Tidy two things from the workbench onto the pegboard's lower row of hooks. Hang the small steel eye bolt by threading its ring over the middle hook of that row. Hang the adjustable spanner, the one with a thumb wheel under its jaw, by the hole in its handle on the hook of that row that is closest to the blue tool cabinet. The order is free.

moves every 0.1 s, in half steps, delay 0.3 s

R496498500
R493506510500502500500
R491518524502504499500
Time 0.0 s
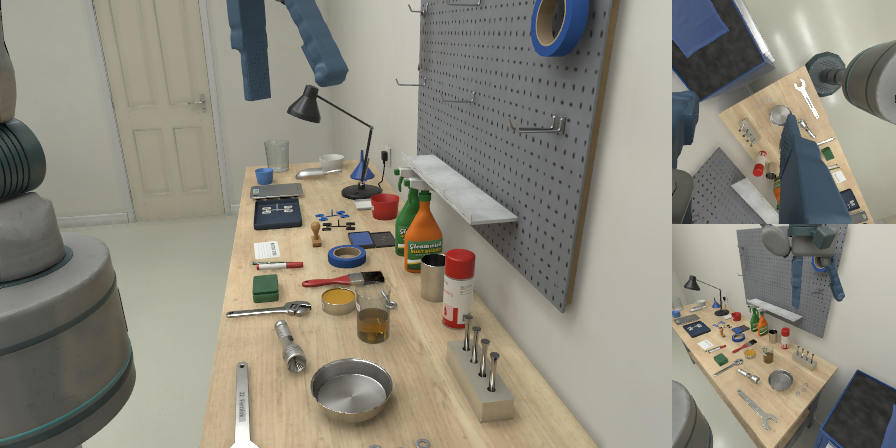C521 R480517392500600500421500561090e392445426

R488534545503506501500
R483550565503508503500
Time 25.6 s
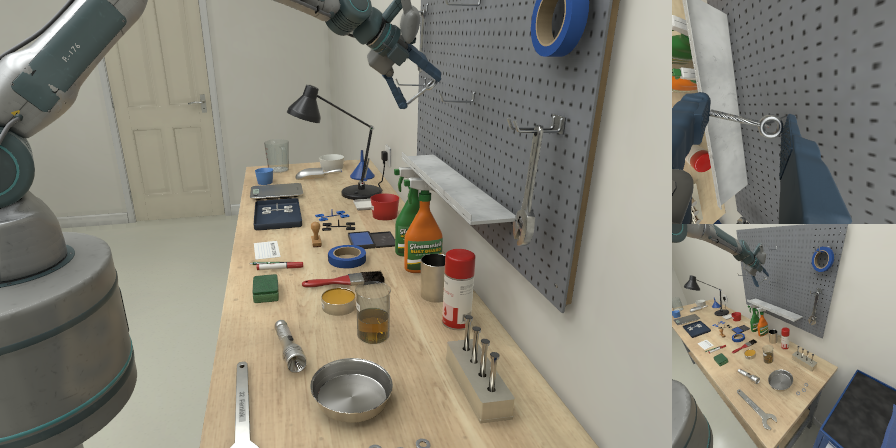C521 R557528542577557529563427473082e428471475

hold
R505502496502502499500
R516506491504502498500
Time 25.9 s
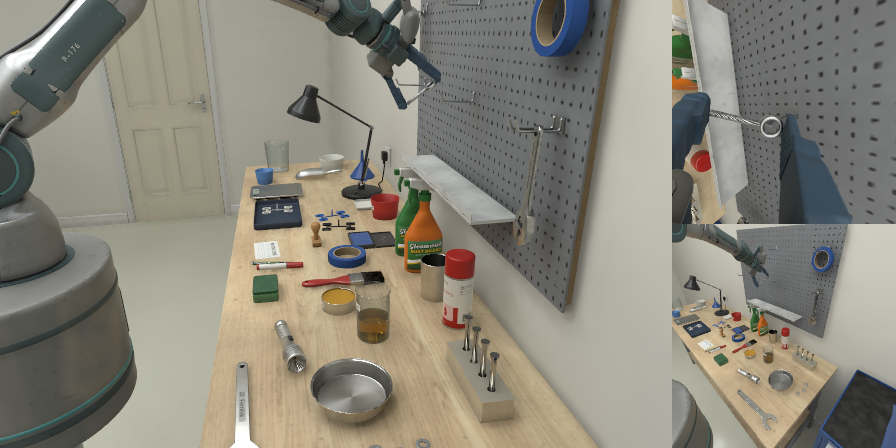C521 R557528542577557529563427473082e428471475

R517512490503502497500
R515514493501502497500
R508516498499502498500
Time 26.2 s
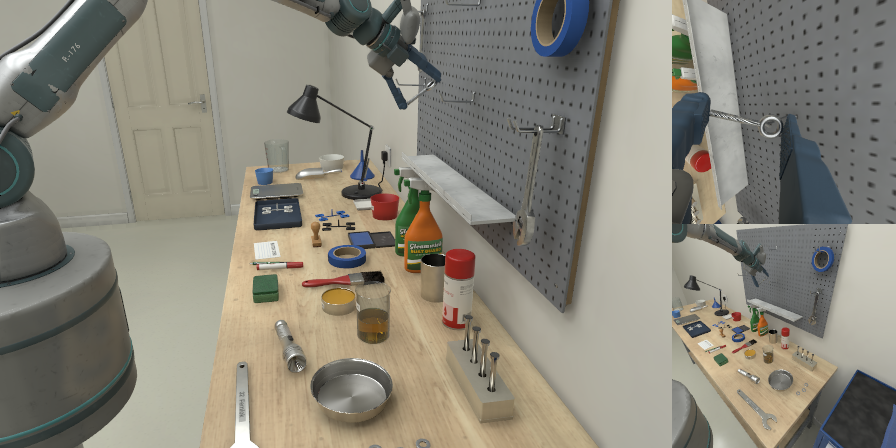C521 R558529542578556529563427472082e429472475

R505516502497500497500
R505516502493498494500
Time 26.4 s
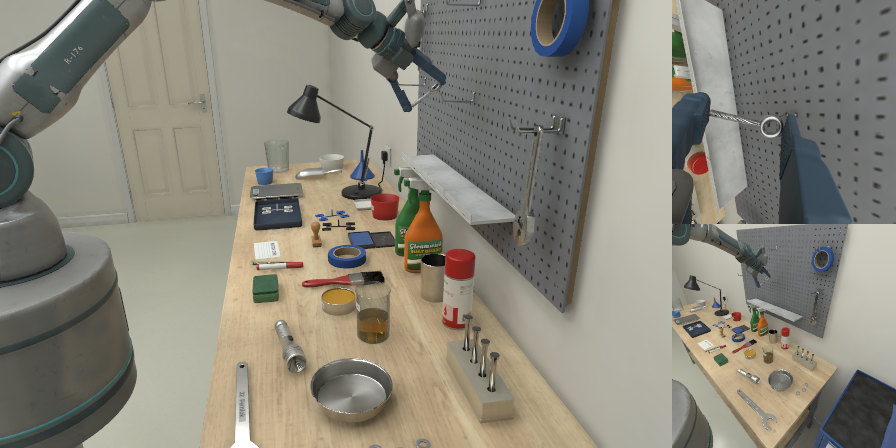C521 R561531541578555529562427471082e430474475

R505514502490498493500
R505514502488496492500
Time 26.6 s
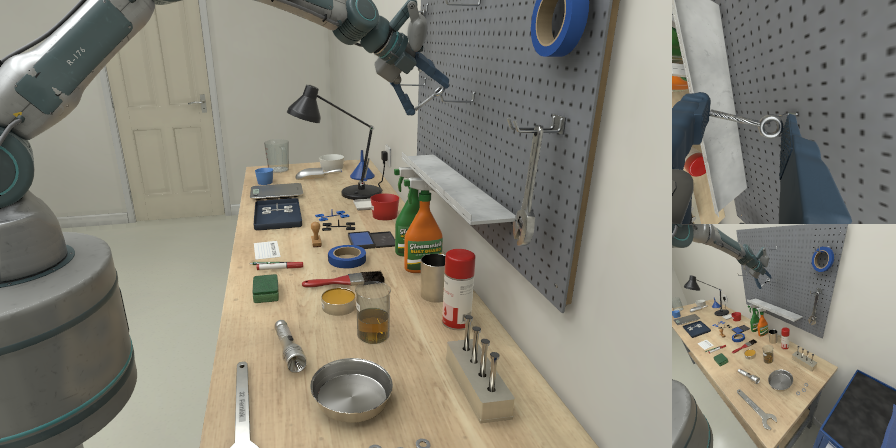C521 R562533541579555528562427471082e432475476

R503512503484492490500
R504504505478490486500
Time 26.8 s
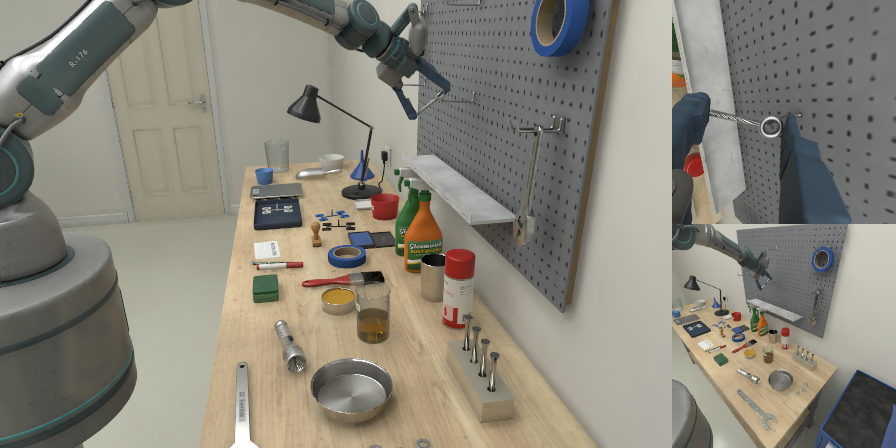C521 R563535541579554527560425474082e432477476

R504500505475488485500
R504498505471488485500
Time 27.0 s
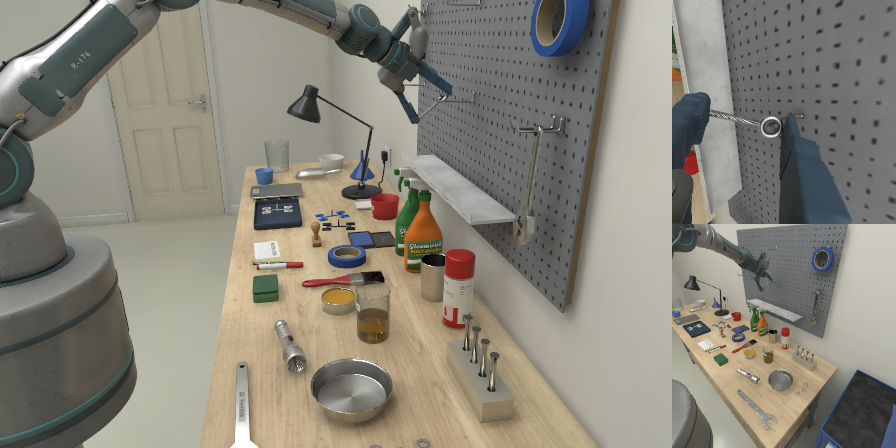C521 R564536542580554526559423477082e433477477

R503500503468488482500
R504498505467488480500
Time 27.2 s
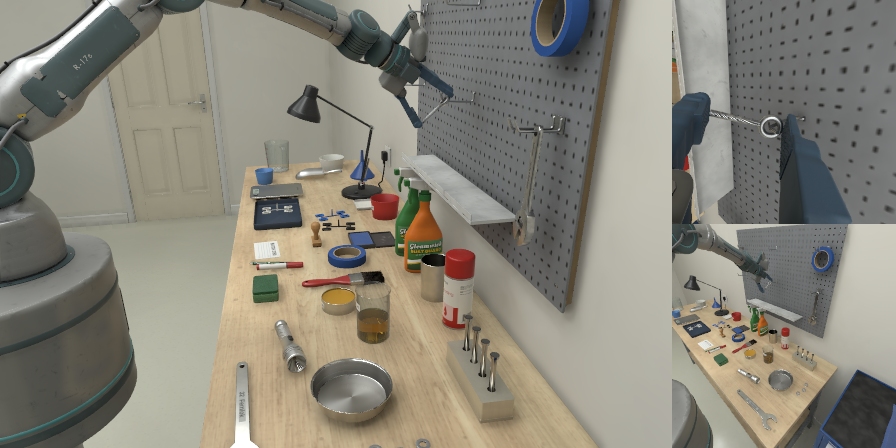C521 R565537542582552525556419485082e433478478

R505498506467490480500
R510500507468490482500
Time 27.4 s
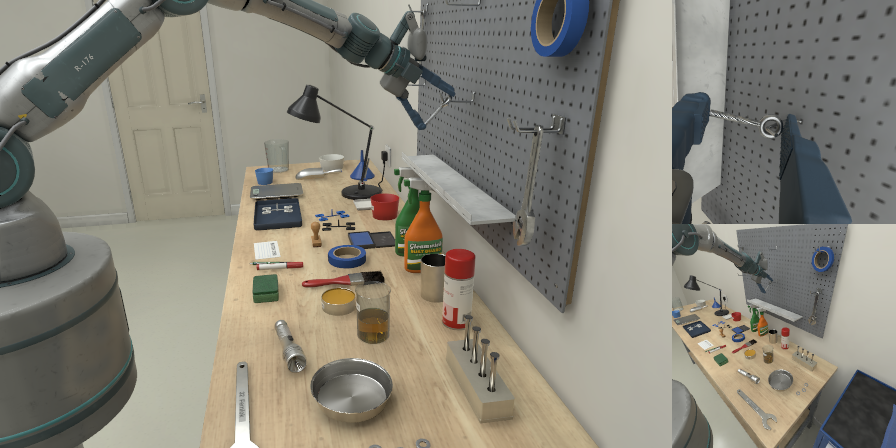C521 R566537543584549523551414499082e434480479

R511504506470490483500
R507502501481494487500
